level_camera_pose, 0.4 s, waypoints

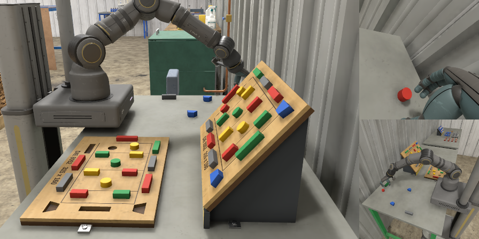R 248 363 1288, 0 100 -1, 90 1 43, 46, tips 13 10 104, 18 68 105, 3 69 105. Base. Camera 433, 0 34 94, 100 1 0
R562591572500600499590501543046t500500500i500500500m500500500 B500500500

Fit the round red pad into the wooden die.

R570596577500600499589501546046
